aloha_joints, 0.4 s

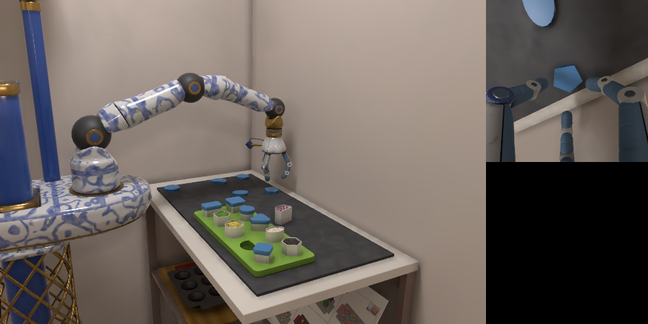R joints -2 62 -5 49 5 69 -32, 688 2 77, 0 0 -100, 86 51 0, 60, tips 0 -38 146, 33 19 146, -34 19 146. Torso joints 580. Base. Camera -75 -1296 542, 43 86 -27, 90 -44 0
[-0.036, 1.090, -0.082, 0.860, 0.081, 1.198, -0.563, 0.42, 0.000, -0.038, 0.146, 0.033, 0.019, 0.146, -0.034, 0.019, 0.146, 0.580, 0.000, 0.000, 0.000]

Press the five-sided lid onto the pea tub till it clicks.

[-0.034, 1.102, -0.080, 0.866, 0.082, 1.178, -0.566, 0.43, 0.000, -0.038, 0.146, 0.033, 0.019, 0.146, -0.034, 0.019, 0.146, 0.580, 0.000, 0.000, 0.000]
